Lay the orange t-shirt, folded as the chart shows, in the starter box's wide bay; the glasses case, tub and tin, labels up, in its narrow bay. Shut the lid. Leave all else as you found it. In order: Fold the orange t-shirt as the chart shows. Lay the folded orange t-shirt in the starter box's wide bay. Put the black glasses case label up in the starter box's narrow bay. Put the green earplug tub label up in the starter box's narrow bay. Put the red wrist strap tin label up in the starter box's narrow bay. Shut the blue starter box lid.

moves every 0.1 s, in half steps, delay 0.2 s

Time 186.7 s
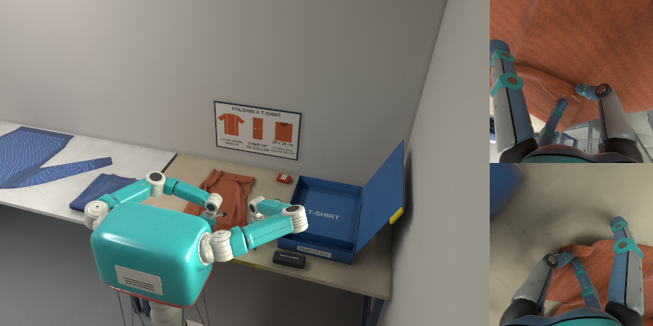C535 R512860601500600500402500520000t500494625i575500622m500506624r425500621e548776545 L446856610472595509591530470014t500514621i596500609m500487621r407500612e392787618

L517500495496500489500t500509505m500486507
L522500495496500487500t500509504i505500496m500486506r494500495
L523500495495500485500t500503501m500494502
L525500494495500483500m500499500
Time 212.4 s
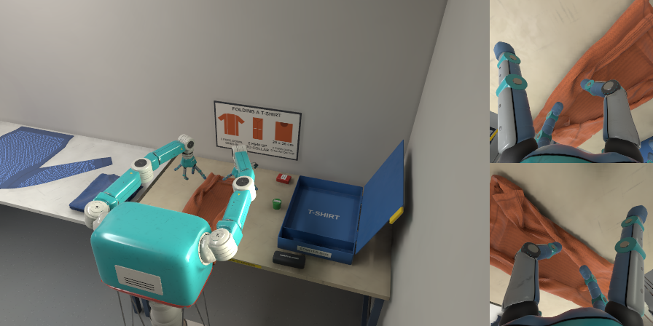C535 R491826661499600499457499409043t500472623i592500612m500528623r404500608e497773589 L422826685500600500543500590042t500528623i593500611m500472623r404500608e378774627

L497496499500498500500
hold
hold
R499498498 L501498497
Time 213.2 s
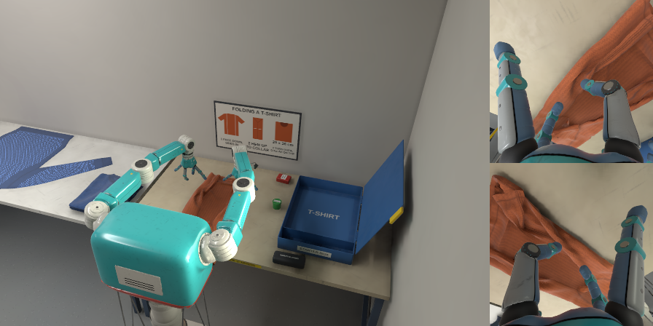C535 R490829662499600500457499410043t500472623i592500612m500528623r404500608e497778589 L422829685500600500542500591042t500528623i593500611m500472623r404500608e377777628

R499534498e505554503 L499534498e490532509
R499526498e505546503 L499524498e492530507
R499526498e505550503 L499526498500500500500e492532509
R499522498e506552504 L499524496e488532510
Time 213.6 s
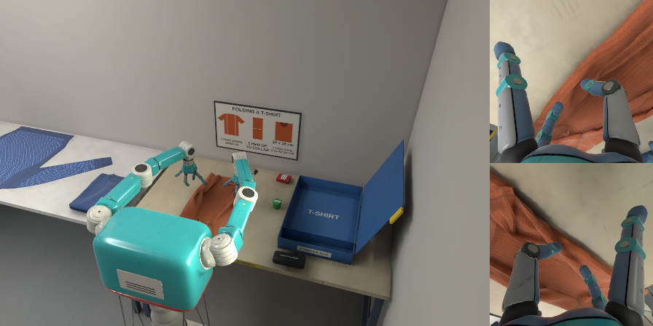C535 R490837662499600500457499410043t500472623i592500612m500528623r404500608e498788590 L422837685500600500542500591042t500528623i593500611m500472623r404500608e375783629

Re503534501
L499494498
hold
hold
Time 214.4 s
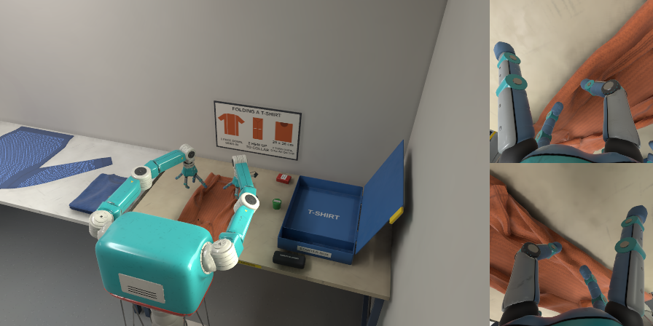C535 R491841662500600500457499410043t500472623i592500612m500528623r404500608e499798590 L422841685500600500542500591042t500528623i593500611m500472623r404500608e374788631

R502502506500500500500 B534500500
B545500500
B553500500
R499496498 L499496498 B556500500
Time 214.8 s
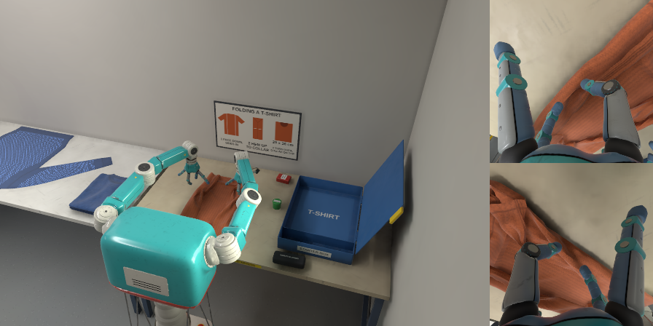C535 R495841675500600500457500410043t500472623i592500612m500528623r404500608e504798604 L426841698500600500542500591042t500528623i593500611m500472623r404500608e378788644

B555500500
B550500500
B541500500
B528500500
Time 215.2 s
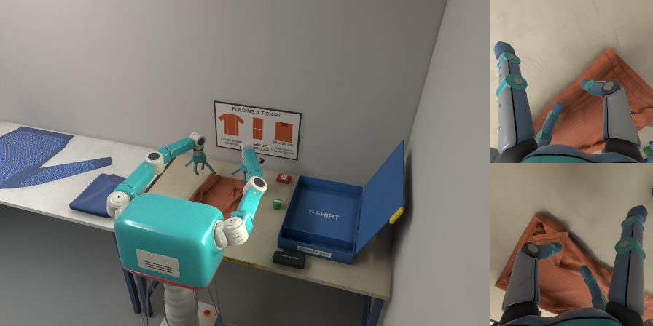C535 R502841698500600500457500410043t500472623i592500612m500528623r404500608e511798626 L433841721500600500542500591042t500528623i593500611m500472623r404500608e385788666

B513500500
hold
hold
hold
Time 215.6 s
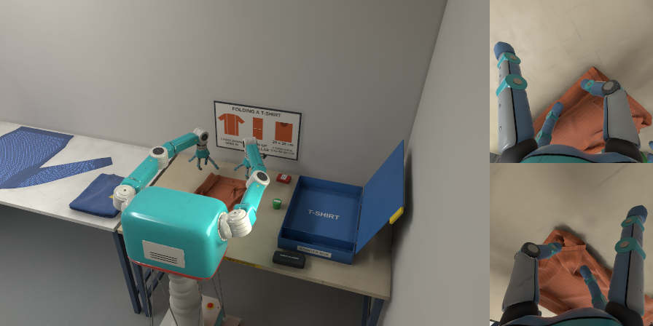C535 R504841704500600500457500410043t500472623i592500612m500528623r404500608e513798633 L435841727500600500542500591042t500528623i593500611m500472623r404500608e387788673

hold
hold
hold
hold
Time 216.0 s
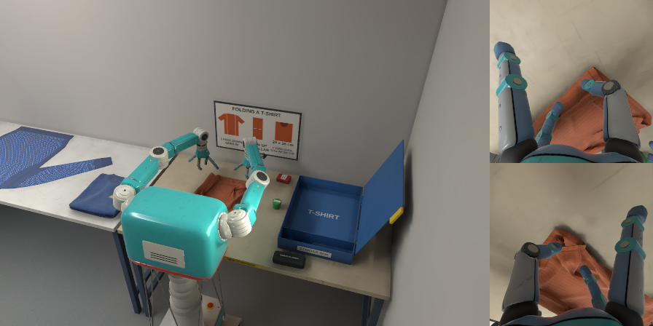C535 R504841705500600500457500410043t500472623i592500612m500528623r404500608e513798633 L435841728500600500542500591042t500528623i593500611m500472623r404500608e387788674

hold
R503500495501502502500t500507500m500493500
R507504489503506501500t500505500m500496500
R514510485503512503500t500511496i502500498m500483494r503500503
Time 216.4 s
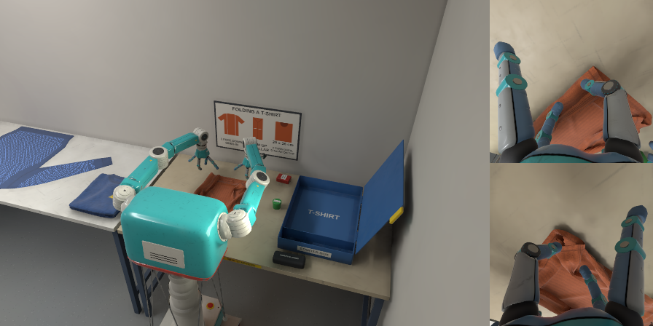C535 R504841705500600500457500410042t500472623i592500612m500528623r404500608e513798633 L435841728500600500542500591042t500528623i593500611m500472623r404500608e387788673

R517516480504516505500t500504500i504500496m500496500r500500501
R517520480504518507500m500498501
R515522481504520507500t500500502m500501503r499500499
R512524484504520507500t500501500i504500496m500498500
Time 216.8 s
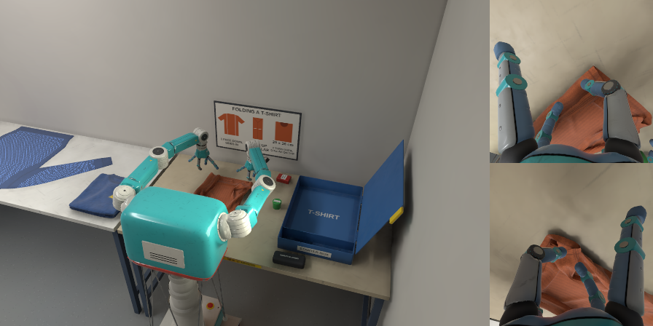C535 R508845701496600503447501415024t500481622i592500612m500518622r405500610e523805629 L435841727500600500542500591042t500528623i593500611m500472623r404500608e387788673

R508526485504520507500t500513494i502500498m500480490r501500500
R505526488t500502500i504500496m500499500r499500499
R499528492t500506497i503500498m500490495r499500499
R498528492500500500500t500495504i502500498m500509505
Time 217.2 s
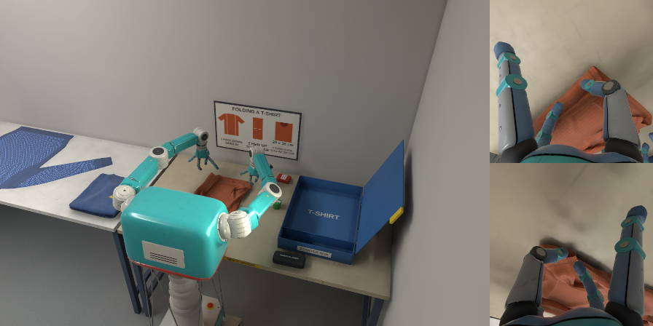C535 R510851698492599506436500423007t500488620i592500612m500508618r407500611e528812625 L435841727500600500542500591042t500528623i593500611m500472623r404500608e387788673

R499528492t500496502i503500497r497500497
R500522494i503500497
R499512496t500498501
Rr498500498
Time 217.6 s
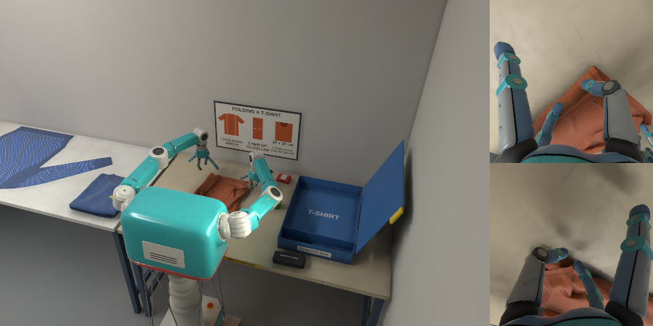C535 R510857697492599506436500423019t500483623i595500610m500516623r407500611e529815623 L435841727500600500542500591042t500528623i593500611m500472623r404500608e387788673

hold
Rr498500498
Rr498500498
Rr498500498
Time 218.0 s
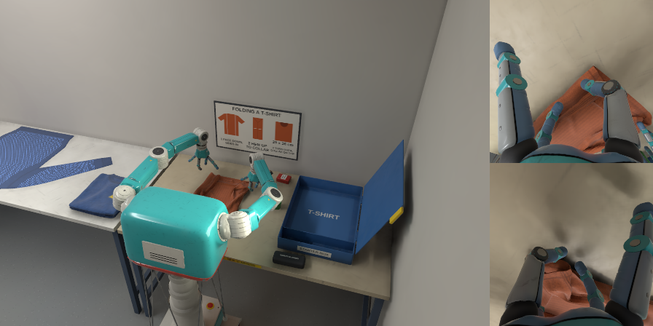C535 R509858697492599506436500423021t500483623i596500608m500517623r408500612e529816623 L435841727500600500542500591042t500528623i593500611m500472623r404500608e387788673

Rr496500496
R500498500
hold
Rr495500496
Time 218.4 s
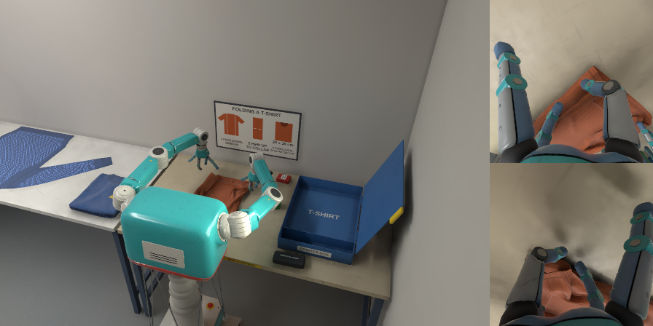C535 R509858697492599506436500423021t500483623i596500608m500517623r409500613e529816623 L435841727500600500542500591042t500528623i593500611m500472623r404500608e387788673

hold
R499496498r498500498
Rr498500498
R498496501r498500498
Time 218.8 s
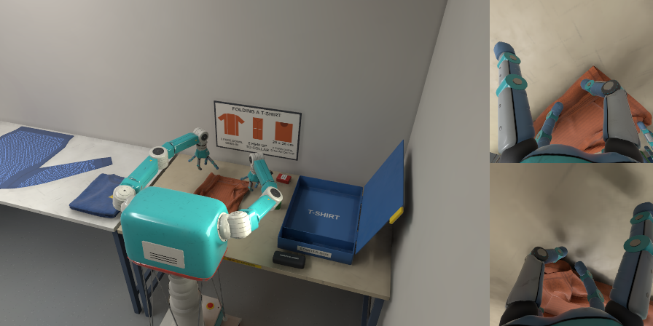C535 R509858697492599506436500423021t500483623i596500608m500517623r405500610e529816623 L435841727500600500542500591042t500528623i593500611m500472623r404500608e387788673

R496496501500502500500
R490498501500504500500
R486498502500504500500r497500497
R481498506503504501500
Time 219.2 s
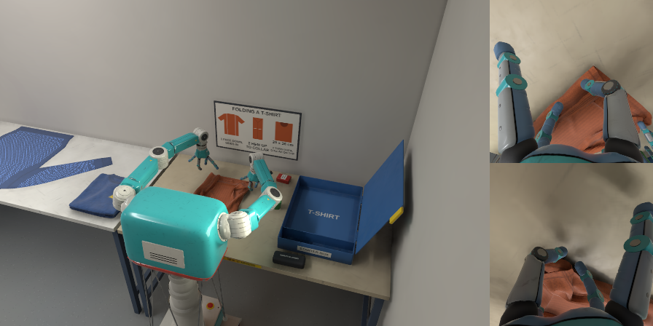C535 R508858697492600506435500424021t500483623i596500608m500517623r406500610e528816624 L435841727500600500542500591042t500528623i593500611m500472623r404500608e387788673

R477496507503506501500r497500497
R475496508501508502500
R473498508501508502500
R474498510503508501500
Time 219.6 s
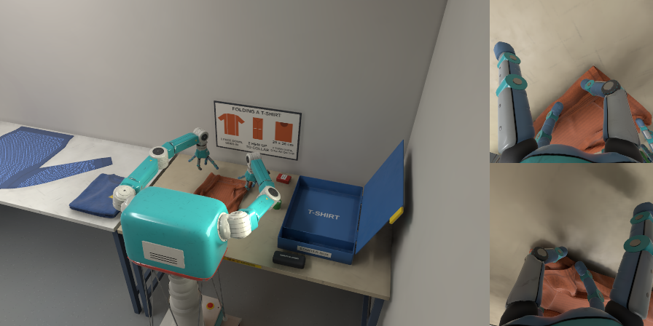C535 R504858699492599507432500427021t500483623i596500608m500517623r406500610e525816625 L435841727500600500542500591042t500528623i593500611m500472623r404500608e387788673

R476498510502508499500
R475496508502508499500
R473496508503508501500
R474498510501506502500
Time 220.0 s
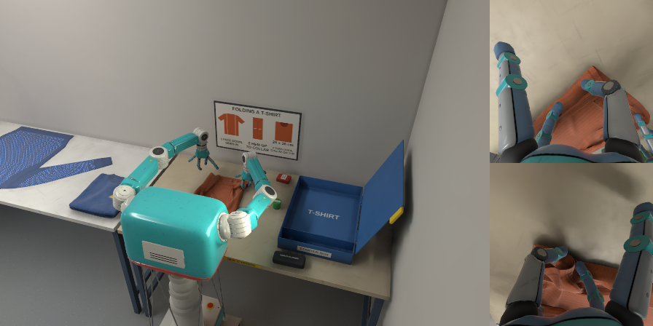C535 R498859702492599509427500431021t500483623i596500608m500517623r406500610e521815627 L435841727500600500542500591042t500528623i593500611m500472623r404500608e387788673

R476498510
R474498510
R475498512
R475498512
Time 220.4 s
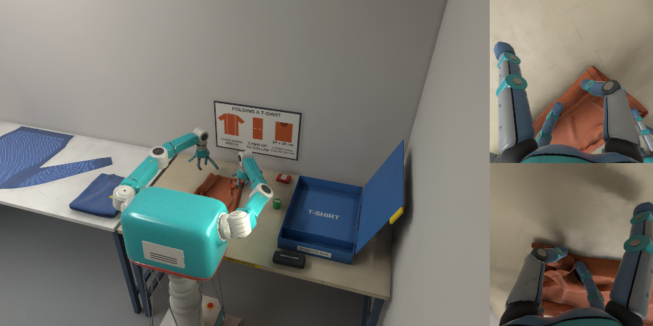C535 R493859704491599509426500433021t500483623i596500608m500517623r406500610e516814630 L435841727500600500542500591042t500528623i593500611m500472623r404500608e387788673

R476496512
R476496512
R476498512
R475498512
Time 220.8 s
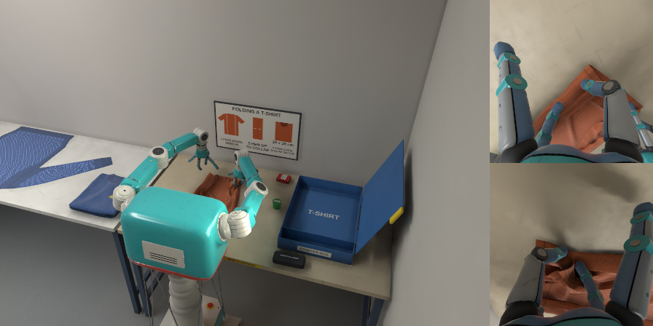C535 R488859707491599509426500433021t500483623i596500608m500517623r406500610e511813632 L435841727500600500542500591042t500528623i593500611m500472623r404500608e387788673

R475498512
R479496513
R482498510
R485496507
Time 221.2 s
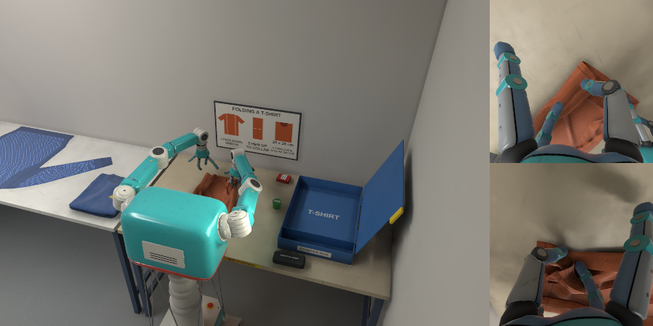C535 R482859710491599509426500433021t500483623i596500608m500517623r406500610e502809634 L435841727500600500542500591042t500528623i593500611m500472623r404500608e387788673

R491496505502502499500m500501500
R494496502
R497498499
hold
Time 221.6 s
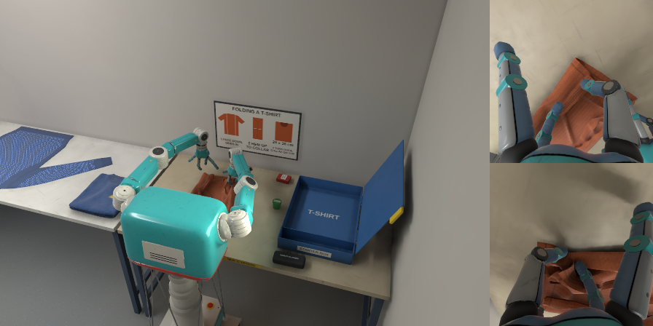C535 R480859712492599510425500434022t500483623i596500608m500517623r406500610e499807635 L435841727500600500542500591042t500528623i593500611m500472623r404500608e387788673

hold
hold
hold
R499492498t500497500m500503500 L501498497500498500500t500497500i503500497m500502500
R497486499t500492500m500509500 L504500499499494498500t500494498i503500498m500508497r501500501
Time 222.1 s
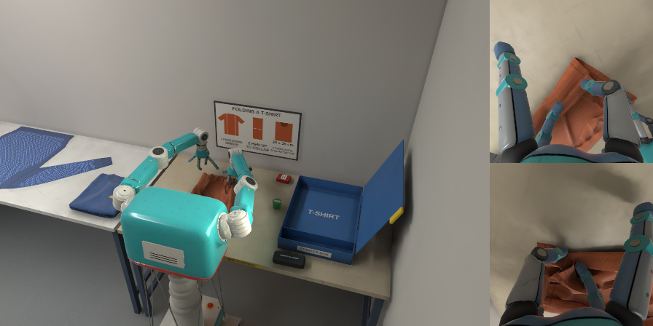C535 R480859712492599510425500434022t500483623i596500608m500518623r406500610e499807635 L435841727500600500542500591042t500528623i593500611m500472623r404500608e387788673

R498478501m500510500 L506502498499488498500t500498500i503500497m500502500r499500500
R498474501m500506500 L508504498501484496500
R497472499m500502500 L512506498501480496500
R500474500 L513508500499478496500
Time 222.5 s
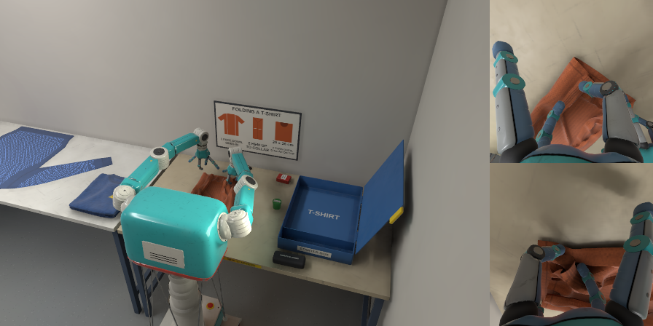C535 R480856712492599510425500434036t500476623i596500608m500525623r406500610e498805636 L436842727501600500536500593035t500524623i595500610m500476622r403500608e388789673

R506482500 L515508500501478496500
R508488499 L514508498500476494500
R514488498 L512508498500476494500
R522488497 L514508498501478496500
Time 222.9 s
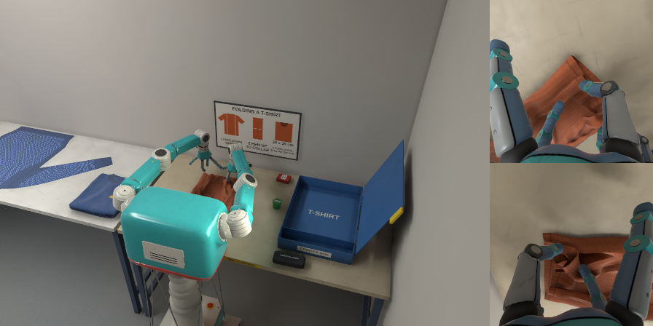C535 R481852712492599510425500434038t500475623i596500608m500526623r406500610e498803636 L440844728505600500520499598037t500525623i596500608m500475623r405500609e390790672

R528492495 L516508499501478496500
R532492496 L515510500498476494500
R538494494 L514510498498476494500
R542494495 L514508498501476496500
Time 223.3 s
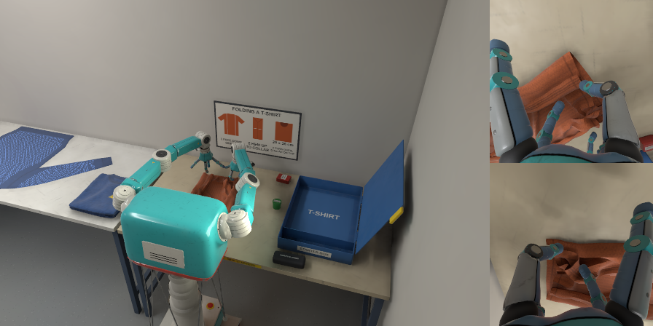C535 R486851712492599510425500434038t500475623i596500608m500526623r406500610e503803635 L443847728508600501502499600037t500525623i596500608m500475623r405500610e392792671

R540494494 L512506498501480496500
R536494495 L510506499499484496500
R526496496 L508504498499488496500
R518498496 L506500498501492497500
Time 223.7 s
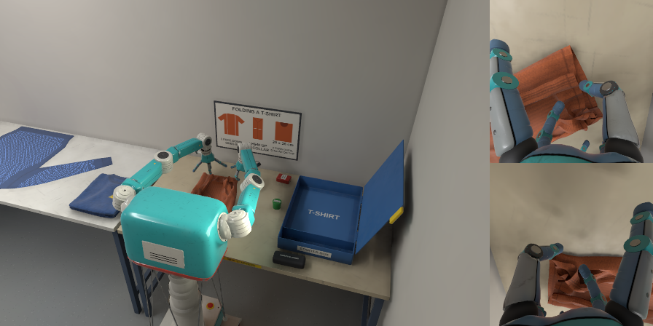C535 R494850711492599510425500434038t500475623i596500608m500526623r406500610e508804634 L446849728512599502486500599037t500525623i596500608m500475623r405500610e394794671

hold
R501496497
hold
hold
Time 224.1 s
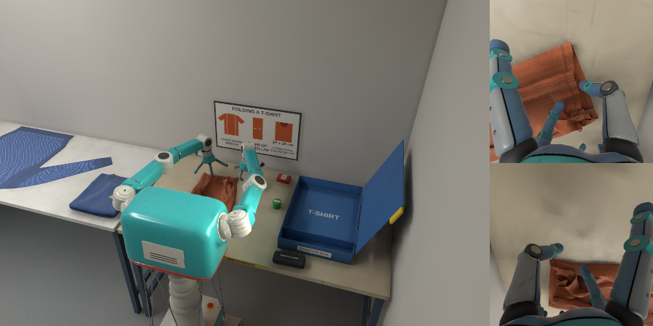C535 R498850711492599510425500434038t500475623i596500608m500526623r406500610e510804634 L447850728513599503481500598037t500525623i596500608m500475623r405500610e393794671

L492498501
L486500502
L478504505
L475508506
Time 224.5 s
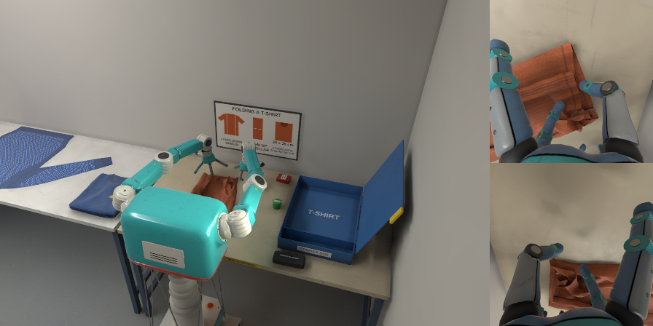C535 R498850711492599510425500434038t500475623i596500608m500526623r406500610e510804634 L446850728513599503481500598037t500525623i596500608m500475623r405500610e391794672

L473512508
L477514505
L486516502
L492518501
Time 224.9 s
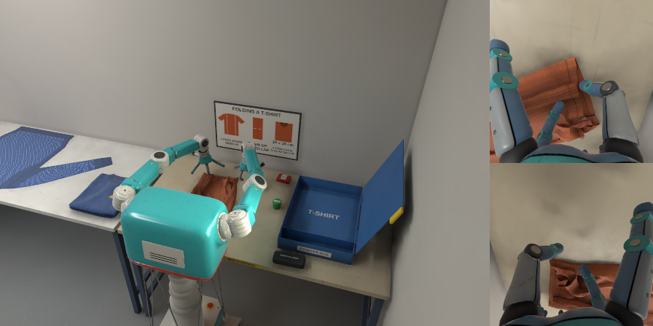C535 R498850711492599510425500434038t500475623i596500608m500526623r406500610e510804634 L441853730513599503481500598037t500525623i596500608m500475623r405500610e386795674

L496522499
L498522501
L500518500
L499512498
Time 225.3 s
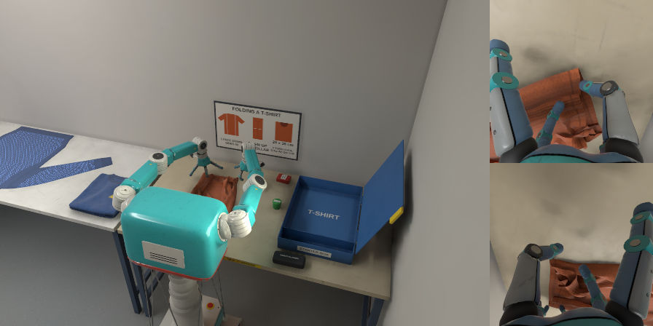C535 R498850711492599510425500434038t500475623i596500608m500526623r406500610e510804634 L439857730513599503481500598037t500525623i596500608m500475623r405500610e385797674

hold
hold
hold
hold
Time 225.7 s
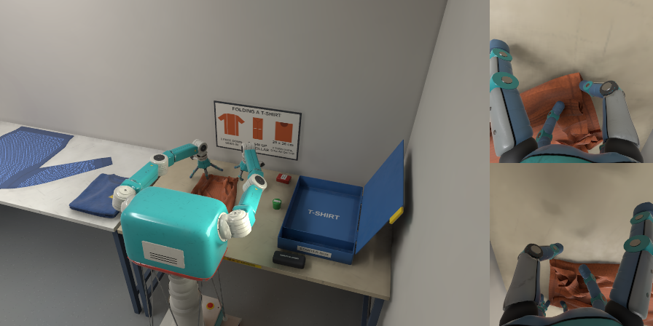C535 R498850711492599510425500434038t500475623i596500608m500526623r406500610e510804634 L439860730513599503481500598037t500525623i596500608m500475623r405500610e386799674

L499500498
hold
L499500498
Lm500499500
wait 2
L499500496t500495500m500504501
L500500494
L500500494t500495500m500504501
L500500494t500495500m500505500
L500500494t500495500m500505500
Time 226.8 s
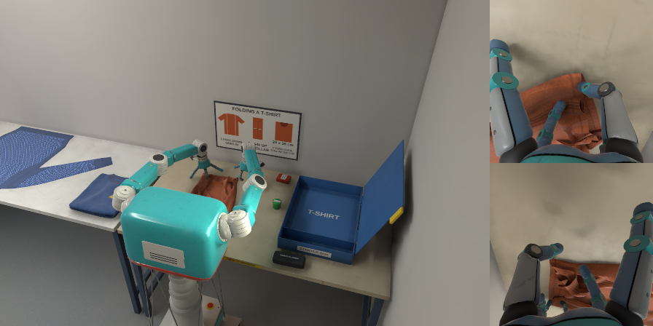C535 R498850711492599510425500434038t500475623i596500608m500526623r406500610e510804634 L439860730513599503481500598028t500520623i596500608m500479623r405500610e385799674

L500500494t500495500m500505500
L500500494t500495500m500504501
L499500492t500494500m500504501
L498500492t500494499m500504500
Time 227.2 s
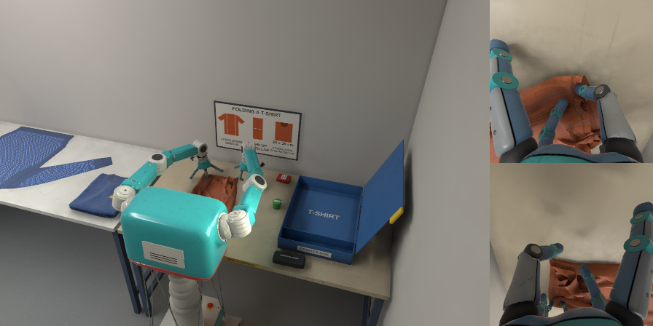C535 R498850711492599510425500434038t500475623i596500608m500526623r406500610e510804634 L440860729513599503481500598019t500516623i596500608m500484623r405500610e383799675

L498500494t500494499m500505500
L500500494t500494500
L501500491m500504500
L499500492t500495500m500504501
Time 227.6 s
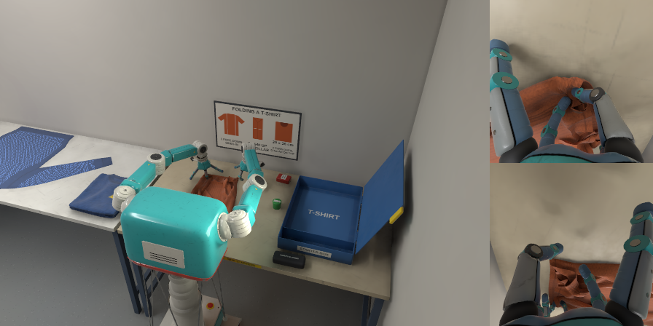C535 R498850711492599510425500434038t500475623i596500608m500526623r406500610e510804634 L440860727513599503481500598006t500509623i596500608m500490623r405500610e381799675

L500500494498500501500t500493499m500504500
Lt500496499m500505500
L501502496t500495498m500503499r499500499
Lt500484490i498500502m500519488r501500500
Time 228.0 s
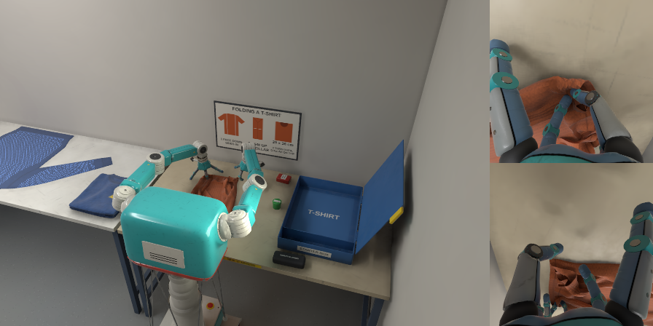C535 R498850711492599510425500434038t500475623i596500608m500526623r406500610e510804634 L440860726513599502481500598002t500507625i596500608m500492624r405500610e381799676

Lt500473481i496500503m500532474r503500502
Lt500468473i495500504m500538462r505500504
Li495500504r505500504
Li495500504m500537463r503500502
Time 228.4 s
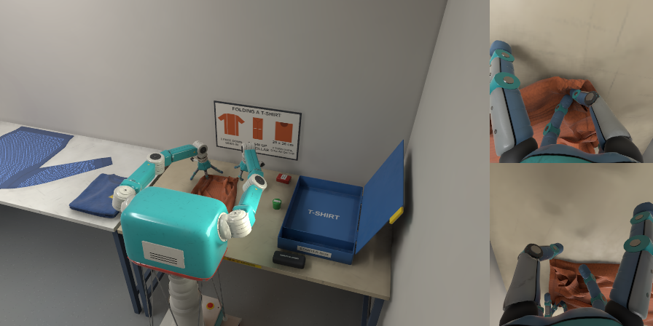C535 R498850711492599510425500434038t500475623i596500608m500526623r406500610e510804634 L440860726513599502481500598000t500506625i593500611m500494623r410500614e381799676

Li495500504m500537464r502500502
Rt500494500m500505500 Li494500504
R497496499500502500500t500492500m500507500 Li494500504r501500500
R496494499500506500500 Li494500503
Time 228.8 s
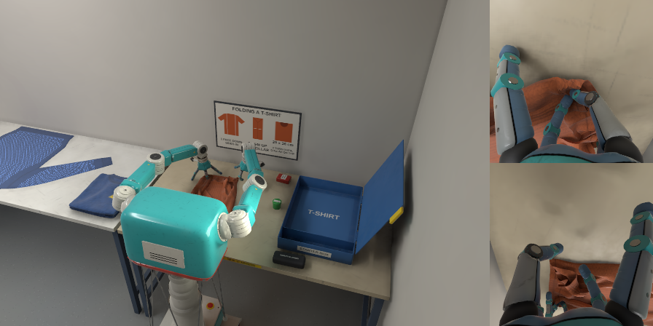C535 R498850711492599510425500434038t500475623i596500608m500526623r406500610e510804634 L440860726513599502481500598000t500506625i588500615m500494623r415500617e381799676

R493490498500512500500 Li494500503r503500501
R491488497500516500500 Li494500503r505500503
R489488497498520501500 Lr506500503
R485488499498524501500 Li496500502r506500503
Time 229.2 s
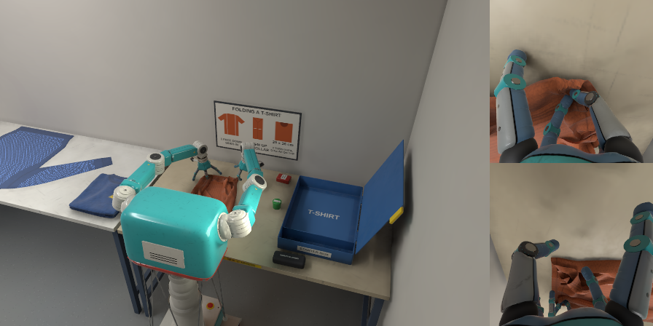C535 R496848711492599510420500440052t500467623i596500608m500532623r406500610e510804634 L440860726513599502481500598000t500506625i581500619m500494623r418500619e381799676

R480488498500526500500 Li496500502
R482488497500526500500 Lr503500501
R482490497500526500500 Li496500502
R481490500500524500500
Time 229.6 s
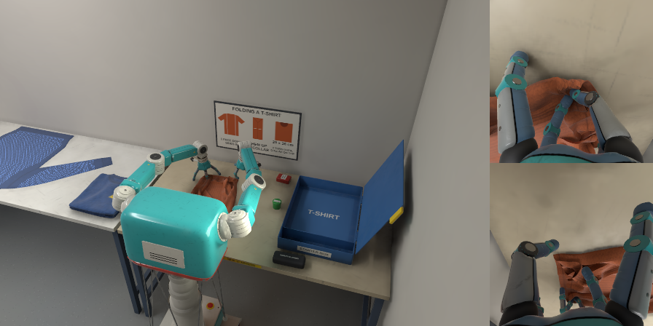C535 R493847711494599511410499456053t500467623i596500608m500533623r406500610e508803634 L440860726513599502481500598000t500506625i580500620m500494623r423500621e381799676

R481492500498524501500
R480492498498526501500 Li496500502
R479494498500526500500
R479496500500524500500
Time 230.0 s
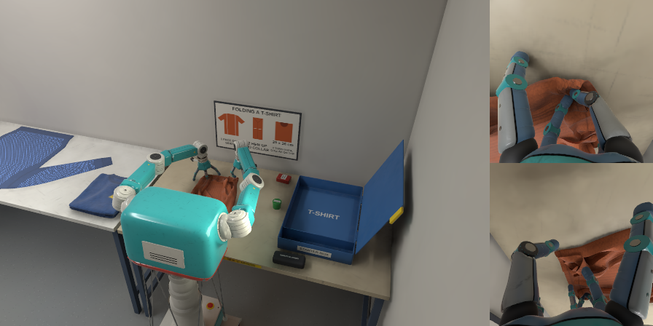C535 R489845710496599510403499475053t500467623i596500608m500533623r406500610e505803635 L440860726512599502481500598000t500506625i579500620m500494623r425500622e381799676

R479498498499524503500
R477498499499526503500
R477498499498526501500
R475498500500524500500
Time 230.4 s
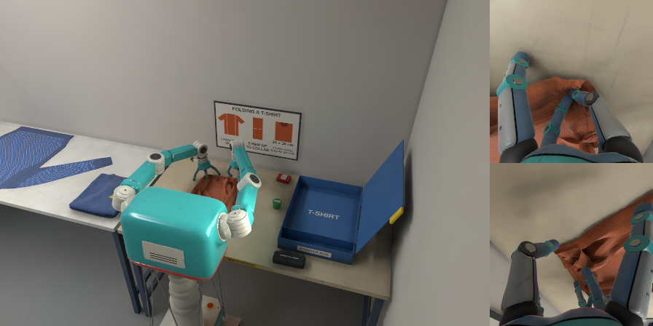C535 R484845711497599510400498494053t500467623i596500608m500533623r406500610e502803635 L440860726512599502481500598000t500506625i579500620m500494623r425500622e381799676

R473500500500524500500
R475502502498526501500
R473500502498524501500
R473502500500522500500
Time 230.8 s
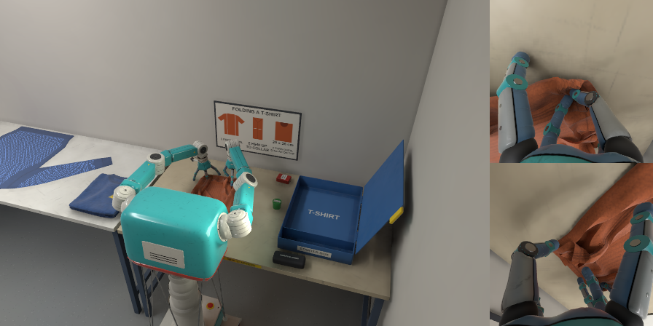C535 R479846711499600509401498511053t500467623i596500608m500533623r406500610e498802636 L440860726512599502481500598000t500506625i579500620m500494623r425500622e381799676

R477502501501520502500
R481502500499516503500
R487500500498512501500
R492500501500508500500
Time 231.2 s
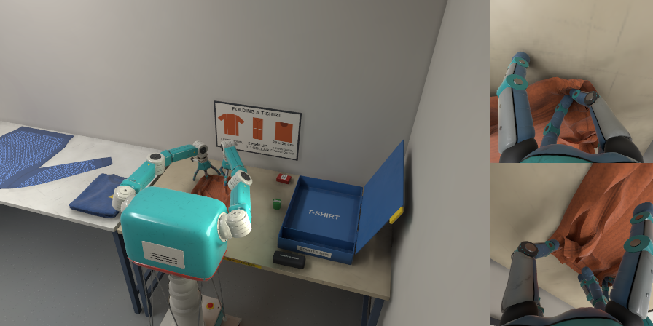C535 R474847711500600508404497528053t500467623i596500608m500533623r406500610e490800637 L440860726512599502481500598000t500506625i578500620m500494623r425500622e381799676

hold
R499498498
hold
hold
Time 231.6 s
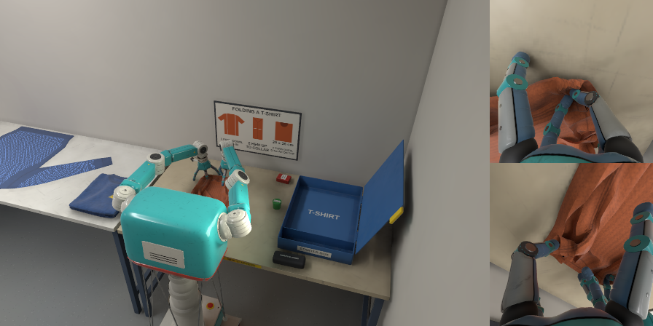C535 R473847711500600508405497532053t500467623i596500608m500533623r406500610e489799637 L440860726512599502481500598000t500506625i578500620m500494623r425500622e381799676

R500502500
R500508500
R499516498
R499520498
R497520499
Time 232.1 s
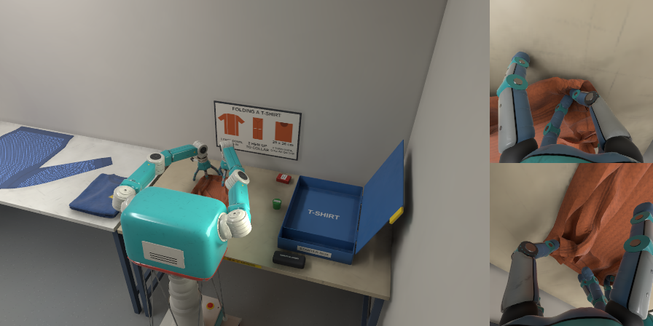C535 R473848712500600508405497532053t500467623i596500608m500533623r406500610e488799637 L440860726512599502481500598000t500506625i578500620m500494623r425500622e381799676

R497520499
R500518500
R500512500
R499504498
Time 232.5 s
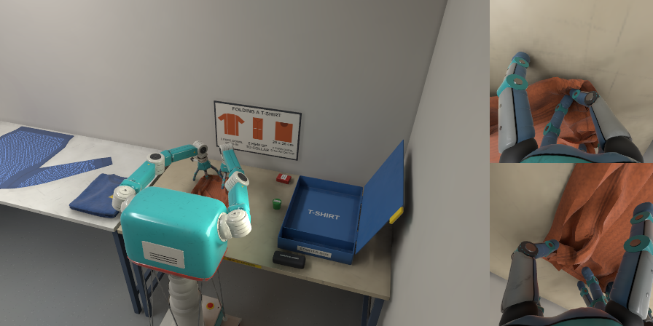C535 R472854711500600508405497532053t500467623i596500608m500533623r406500610e487802636 L440860726512599502481500598000t500506625i578500620m500494623r425500622e381799676

hold
hold
hold
hold
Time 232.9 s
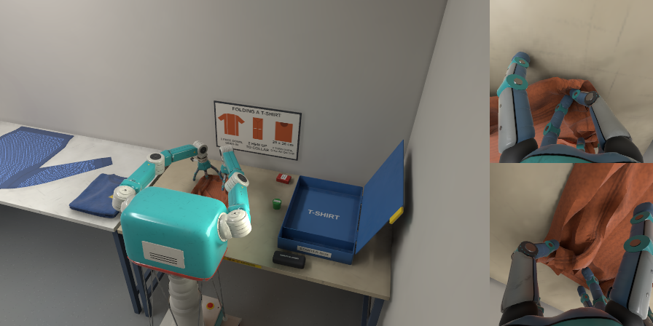C535 R472855711500600508405497532053t500467623i596500608m500533623r406500610e488803636 L440860726512599502481500598000t500506625i578500620m500494623r425500622e381799676

hold
Rt500506500m500495500r498500498
hold
Rt500506500m500495500
Rt500506500m500495500
Rt500506500m500495500
